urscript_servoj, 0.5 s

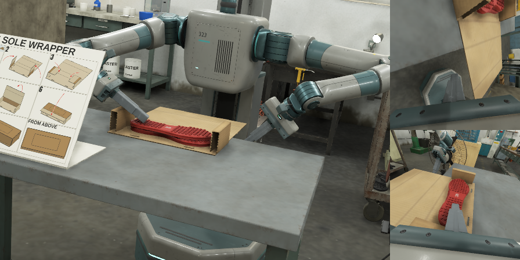R joints 74 23 -70 69 -56 74 -71, 667 34 869, -26 80 -54, 95 31 1, 0. L joints 93 83 -109 127 -63 50 -152, 407 279 790, 0 -67 -74, -1 -74 67, 0. Torso joints 561. Base. Camera 1965 804 1278, -87 -40 -27, -44 89 12
servoj([1.2959, 0.3996, -1.2190, 1.2073, -0.9741, 1.2892, -1.2312]) # right
rq_move(255) # right
servoj([1.6149, 1.4431, -1.9108, 2.2199, -1.0965, 0.8786, -2.6609]) # left
rq_move(255) # left
set_torso([0.561])
set_base([0.000, 0.000, 0.0000])

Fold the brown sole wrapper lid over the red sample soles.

servoj([1.2939, 0.3969, -1.2333, 1.2055, -0.9902, 1.2894, -1.2260]) # right
servoj([1.7614, 1.3813, -1.8614, 2.2557, -0.9826, 0.9530, -2.5554]) # left
rq_move(254) # left
set_base([0.000, 0.000, 0.0001])
